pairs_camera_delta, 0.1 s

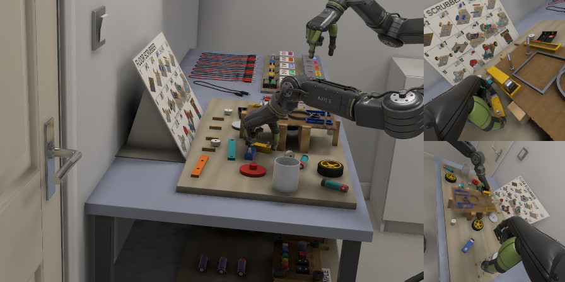R 341 -274 2027, -6 94 34, -78 17 -60, 49, tips 15 3 124, 15 91 125, 6 44 74, -10 40 66, -21 40 59. L 132 7 1773, 5 85 53, 90 18 -39, 39, tips 15 -9 124, 15 -84 125, 6 -43 69, -10 -41 61, -21 -40 55. Base. Camera 1453, 6 -94 -34

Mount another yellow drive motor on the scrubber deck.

R: grip=-1 thumb thumb_x=+0 thumb_y=+0 thumb_z=+0 middle middle_x=+0 middle_y=+0 middle_z=+0 ring ring_x=+0 ring_y=-1 ring_z=+0 little little_x=+0 little_y=+0 little_z=+0 | L: position x=+0 y=+0 z=+0 grip=-15 thumb thumb_x=+1 thumb_y=-18 thumb_z=-2 index index_x=+1 index_y=+18 index_z=-2 middle middle_x=+0 middle_y=+0 middle_z=-3 ring ring_x=+0 ring_y=+0 ring_z=-3 little little_x=+0 little_y=+0 little_z=-2
